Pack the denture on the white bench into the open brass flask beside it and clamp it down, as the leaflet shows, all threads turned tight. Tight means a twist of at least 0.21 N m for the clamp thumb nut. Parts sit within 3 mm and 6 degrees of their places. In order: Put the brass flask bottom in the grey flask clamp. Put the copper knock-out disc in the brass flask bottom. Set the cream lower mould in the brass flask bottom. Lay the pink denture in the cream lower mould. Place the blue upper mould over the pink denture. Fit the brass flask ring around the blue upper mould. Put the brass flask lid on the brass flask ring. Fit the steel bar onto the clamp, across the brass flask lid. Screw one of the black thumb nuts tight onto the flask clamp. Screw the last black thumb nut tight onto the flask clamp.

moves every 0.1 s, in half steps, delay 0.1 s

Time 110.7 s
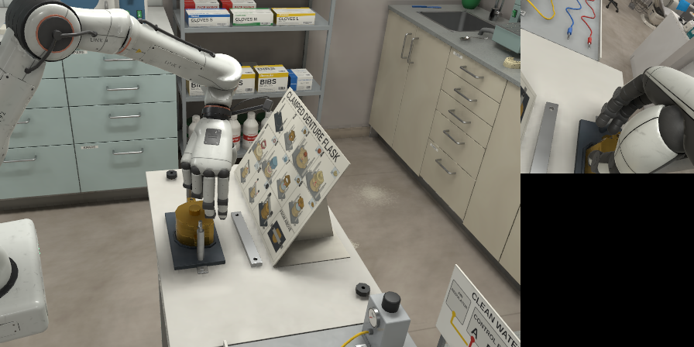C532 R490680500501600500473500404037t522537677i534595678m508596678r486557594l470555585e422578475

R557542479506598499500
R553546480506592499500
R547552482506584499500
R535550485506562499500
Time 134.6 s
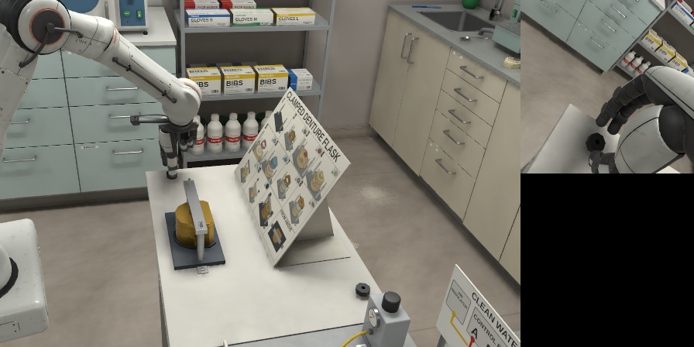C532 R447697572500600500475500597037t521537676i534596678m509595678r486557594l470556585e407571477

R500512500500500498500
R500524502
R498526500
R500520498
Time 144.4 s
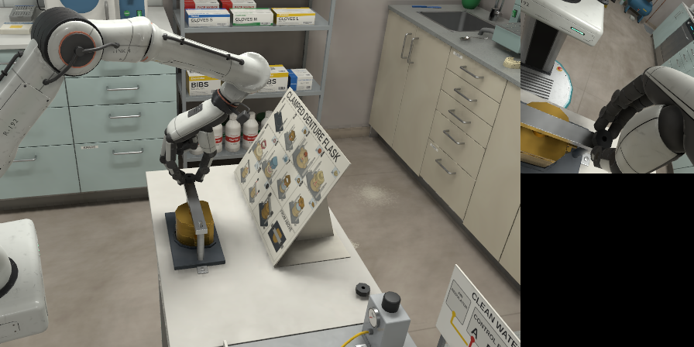C532 R467675526499600500400499490021t521545676i534586678m508587678r486561579l469559572e422579475

R500496498502496500500t501509497i498491497m501495498
Rt500503499i499497499m500498499
Rt500499500i500501500m500501500
R501496498500494498500t500499500i500501500
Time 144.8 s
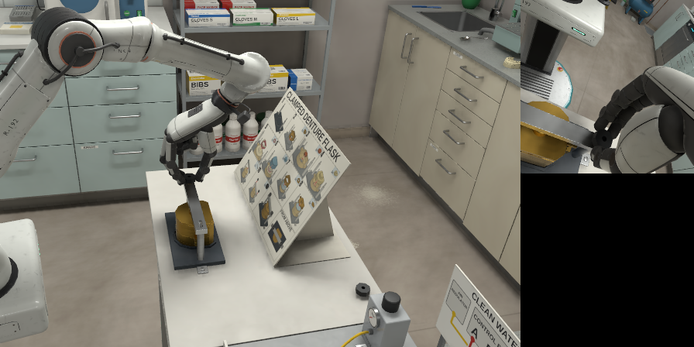C532 R467675526499600501401499490022t521544676i534587678m508588678r486561579l469559572e422579475

R500498498500480498500t500498500i500502500m500502500
R500498498500464500500t500497500i500502500m500502500
R500498498500444500500t500495500i499506499m500506499r500499502l500499502
R500500500500426500500m500506499
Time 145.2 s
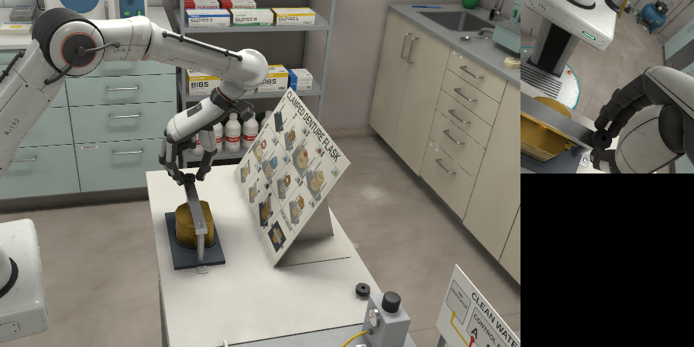C532 R467675526499600501405500470028t521541676i534590679m508591678r486561579l469559572e421580478

R496500501498414499500m501504500r500497508l500499506
R496500501498406499500i500501500m501501500r500498505l502496506
R496498499498404499500r500498509l501498508
R497498497498400499500m500499500r500499507
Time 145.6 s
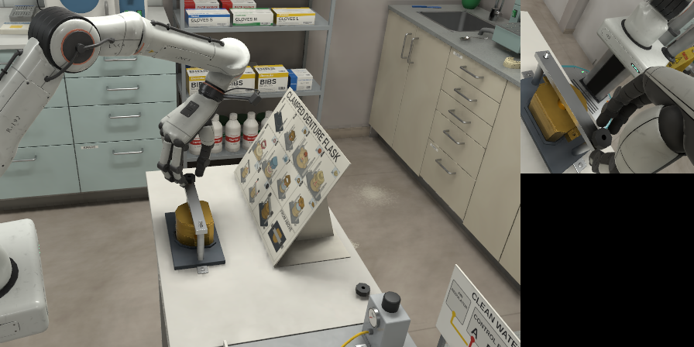C532 R467675527499600502442500418036t521538676i533595678m509596678r486558586l469556578e414579484

R497496497498398499500r500499506l500501504
R496496499498398499500l501500502
R496498499498398499500
R497498497497398497500r500500501l501499501
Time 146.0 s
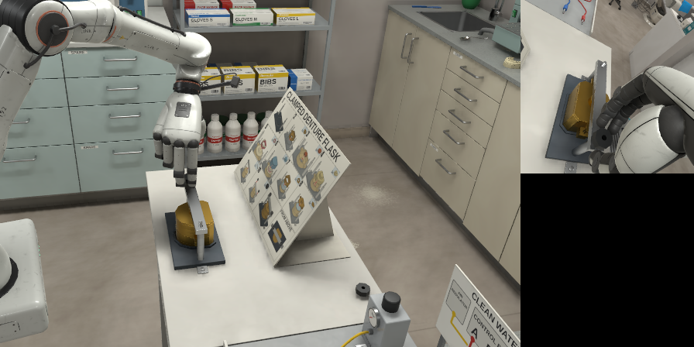C532 R466675527498600500515501401036t521538676i533595678m509595678r486557593l470556583e401570479

R497496495500400498500
R497496497501400498500
R497496497501404498500
R495496495500406498500
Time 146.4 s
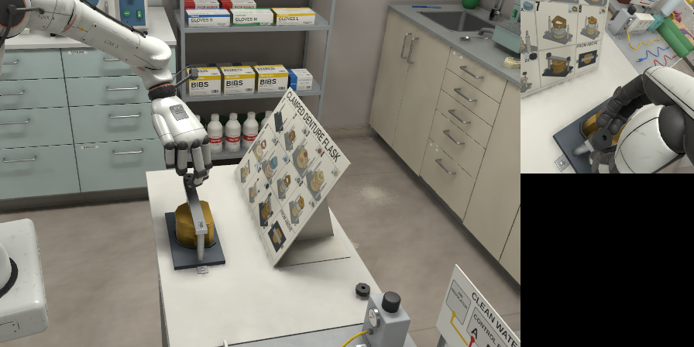C532 R466676526498600499578501438036t521538676i533595678m509595678r486557594l470555584e389560465

R497496495500410498500
R497498495502414500500
R497498495502418500500
R499498494502422500500
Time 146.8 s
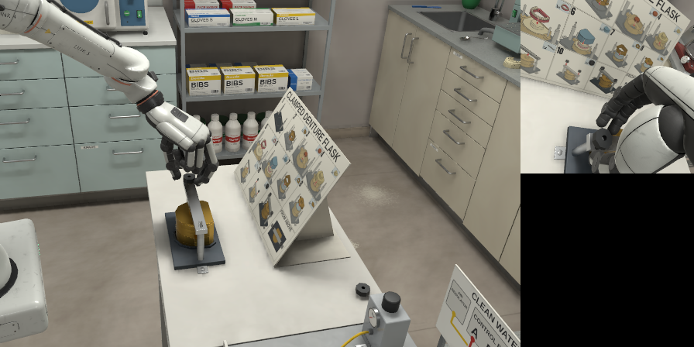C532 R466676526499600498600501500036t521538676i533595678m509595678r486557594l470555584e382555450

R499498494502434500500
R499496494504448499500
R499496496504460499500
R501498498502466500500
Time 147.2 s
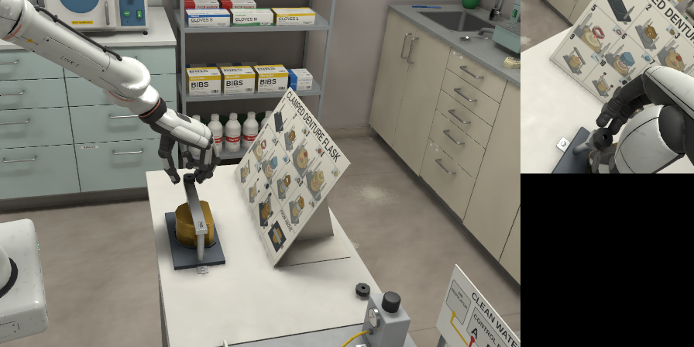C532 R465676526500600498590501544036t521538676i533595678m509595678r486557594l470555584e379555444

R503498497502474500500
R501498496502478500500
R499498496502480500500
R501500498500482500500
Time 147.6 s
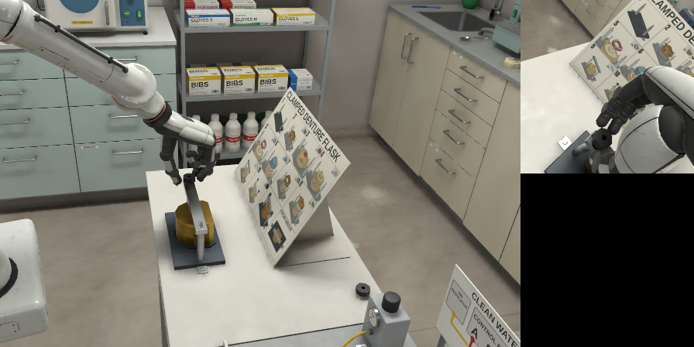C532 R466675526500600499579501561036t521538676i533595678m509595678r486557594l470555584e379554443

R500500498500482502500
R500500498500482502500
R501498498502482500500
R501498498502482500500
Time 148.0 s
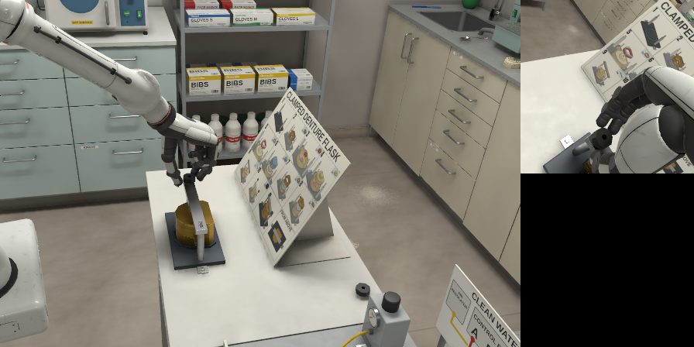C532 R466676526500600499570501571036t521538676i533595678m509595678r486557594l470555584e380555443

R500498498500480500500
R500500498500478500500
R500500498500476500500
R500498498500472502500
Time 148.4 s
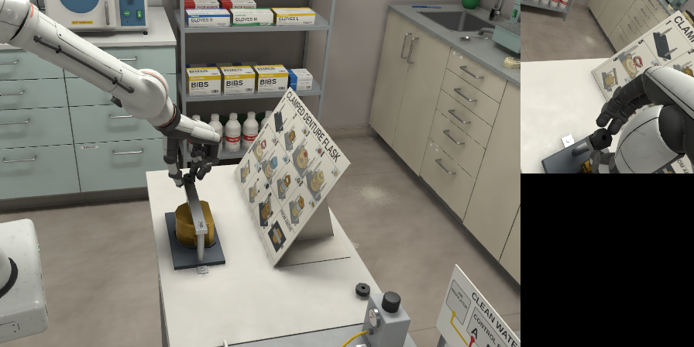C532 R466676525500600499558501581036t521538676i533595678m509595678r486557594l470555584e382555444

R501498498500466502500
R501498498502460500500
R501500498502454500500
R501500498500446500500
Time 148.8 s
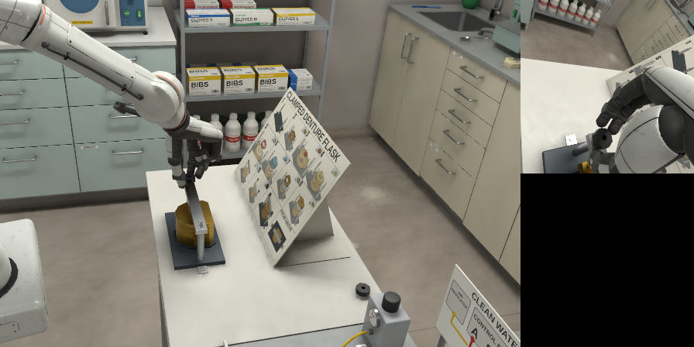C532 R466675526501600500534500594036t521538676i533595678m509595678r486557594l470555584e387556446

R501500498500438502500
R501500498500430502500
R501500498499422502500
R501500496499418502500
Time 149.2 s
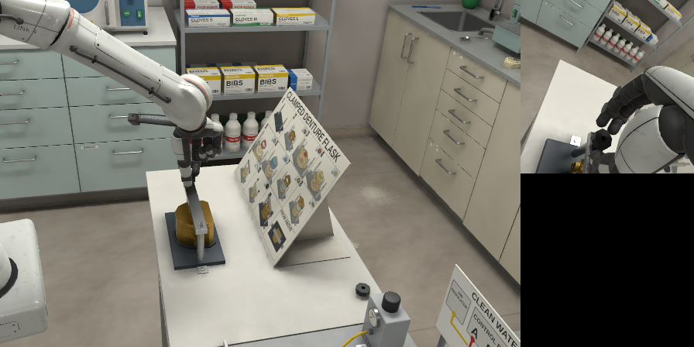C532 R466675526501600501486500599036t521538676i533595678m509595678r486557594l470555584e399559452

R501502498499416502500
R501502498499418502500
R501502498497432503500
R500502498497450503500
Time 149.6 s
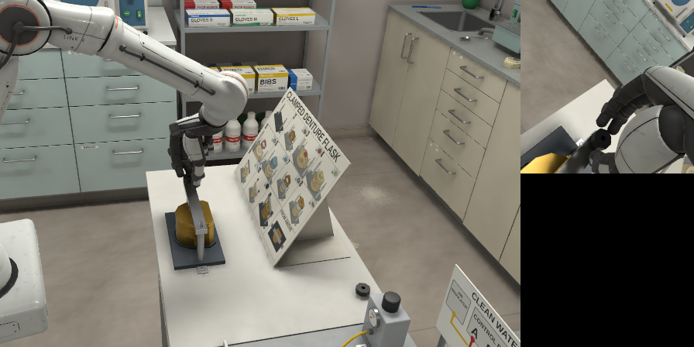C532 R467675526501600502431499573036t521538676i533595678m509595678r486557594l470555584e413567460

R499502496496474501500
R499500496498492500500
hold
hold
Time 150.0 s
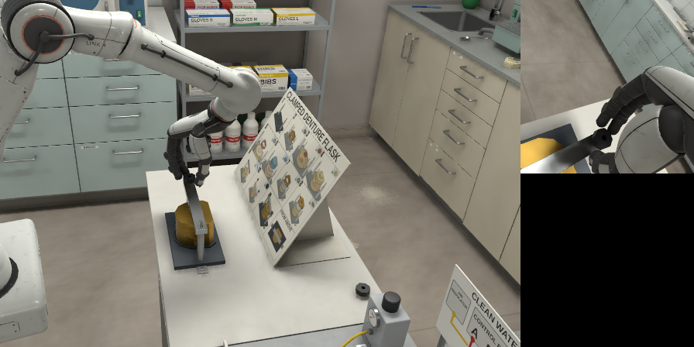C532 R467675526500600501420499560036t521538676i533595678m509595678r486557594l470555584e415569462

Rt500501500i500498500m500498500
R497498497500502500500t500504500i500496500m500495500
Ri500496500
R500498498i500496500m500495500
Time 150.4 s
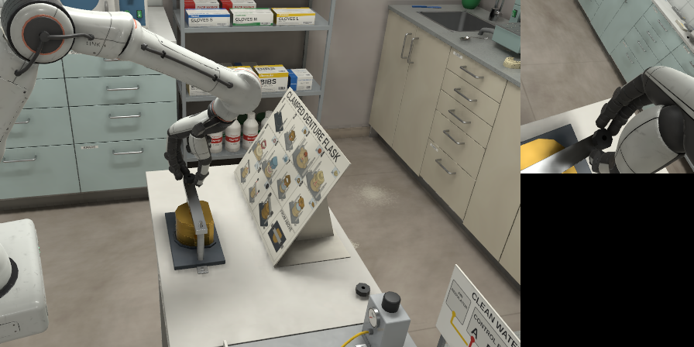C532 R467675526500600501421499561029t521541676i533592678m509591678r486557594l470555584e415569462

Rt500503500i500496500m500501500
R500498498500504500500i500501500m500501500
R499498496500518500500t500503501i500501500
R499498496500536500500t501502499i500497499m500497499
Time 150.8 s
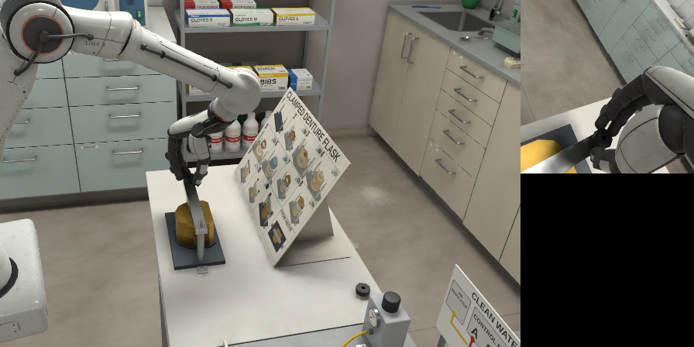C532 R467675526499600500424499565027t521544676i534592678m509592678r486557594l470555584e414568461

R497498497500556498500t501511497i499491498m500493498r500501496l500501497
R497498497500574498500t502521493i498487497m499489496r500500496l501500496
R497496497500584498500t503526491i498485496m499488495r500500496l501501496
R497496497501586498500t504526491r500500496l501501496
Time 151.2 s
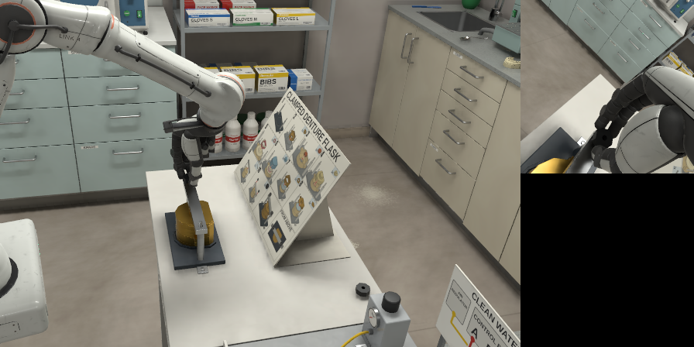C532 R466676526499600498466501594021t521546676i534589678m508588677r486557590l470556581e404561454

R497496497501580498500m500489496r500500496
R497496497501576496500t503523493r499500496l500501497
R497496497501566496500t503521493i497487496m500490496r499501496l500501497
R497496497501558496500t503519494i497488496m500492497r500501496l500501497
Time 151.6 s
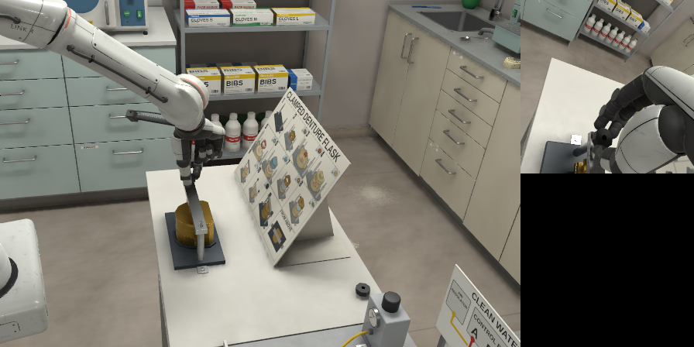C532 R466676526499600499522501597021t521546676i535589678m509588677r486557585l470557576e390556448

R497496497499548496500t503517495i497489497m500492497r500501496l500501497
R497496497500542498500t503516495i498490497m500493497r500501497l500501497
R497496497500536498500t502515496r499502498
R498496499500530498500t502514496m500494498r499502498l500501499
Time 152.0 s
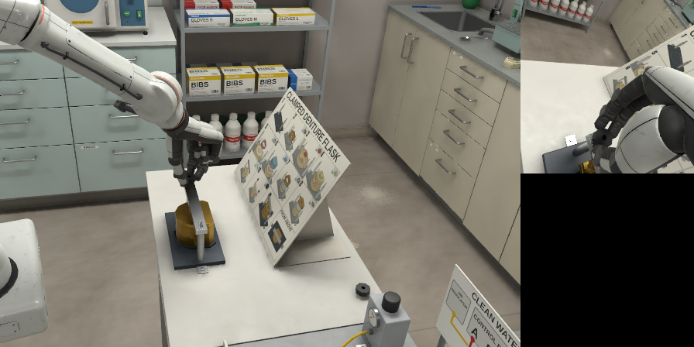C532 R466676526499600499553501585021t521546676i534589678m509588677r486559581l469559573e383555445

R498496499500526498500i498490497
R497496497498524499500t502513496r500502499
R498496499498520499500
R498496499500518498500t502512497
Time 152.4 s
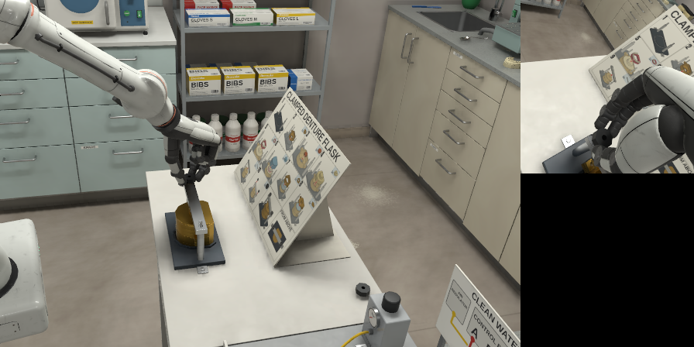C532 R466676526499600499568501573022t521546676i534589678m509588678r486561580l469560572e380555444

R497496497500518498500t503512497
R497496497500518500500i498491498
R498496499498518500500
R498496499498518500500
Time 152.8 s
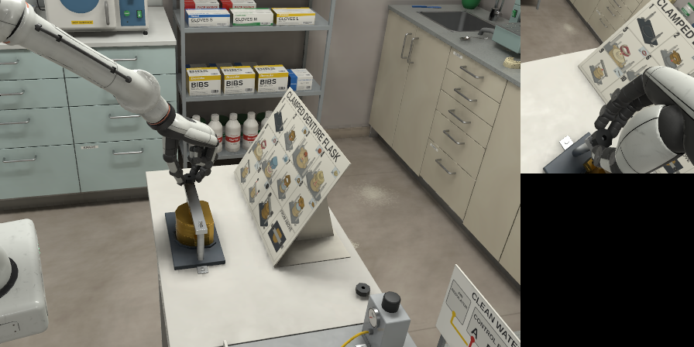C532 R466676526499600499577501563022t521546676i534589679m509588678r486561580l469560572e379555443

R498498499500520498500
R498498499500520498500t503510497i498492497m499495498
R498496499498524500500
R498496499498528500500t503509498m500496498
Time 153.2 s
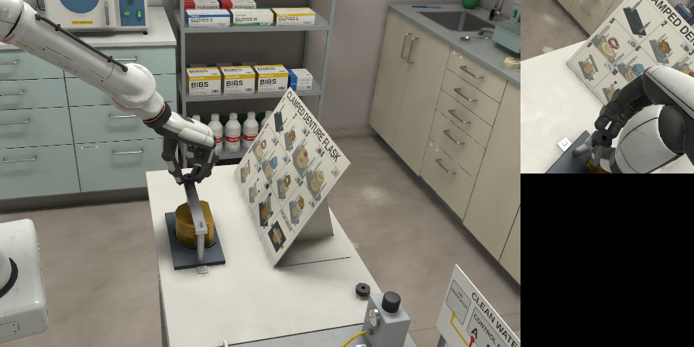C532 R466676526499600499587501550022t521546676i534590678m508588678r486561580l469560572e379555444

R498496499498536500500t502511498m500495498
R498496499498546499500t503513496i499490497m500494497
R498496499498560499500m500493497
R498496500500572498500t502512496
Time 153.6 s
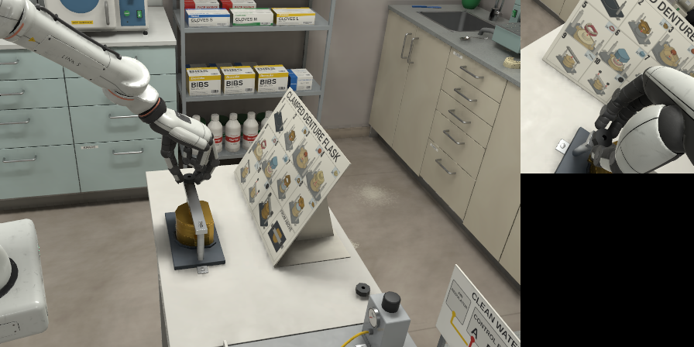C532 R466676526499600499599501517022t522546676i534590678m509588677r486561580l469560572e381555448

R498496500500580498500
R499496502498584499500t502513496i498489497
R500496502496588501500t502514496
R500496502498592500500
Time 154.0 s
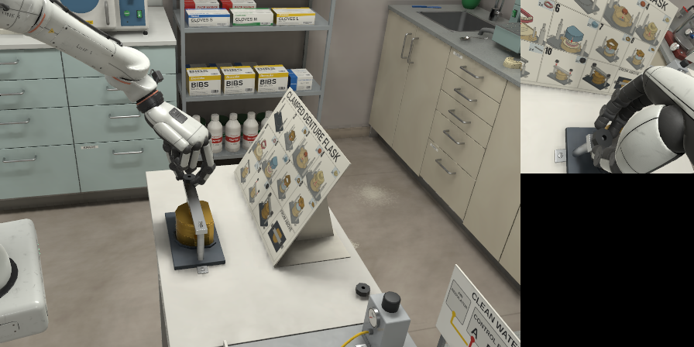C532 R466676526500600499590500456022t521545676i534589678m509588677r486561580l469560572e387558461

R500496500498596500500
R500496500498598500500
R502498500499600502500
R502496500499600502500
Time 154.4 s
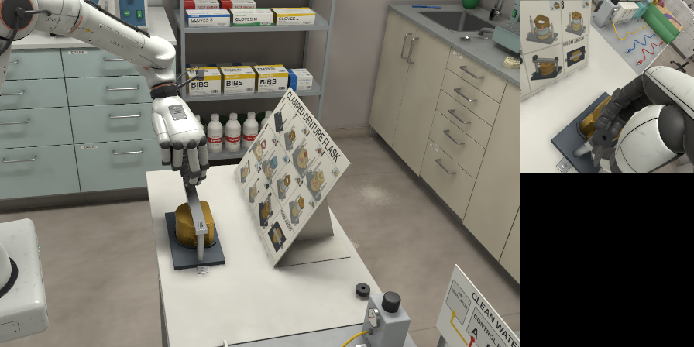C532 R466676527500600499537499407022t521546676i534589678m509588677r486561580l469560572e398567477

R502496500499600502500t504513496i498491497
R502498500500600502500
R501498498502600501500
R501496498502602501500
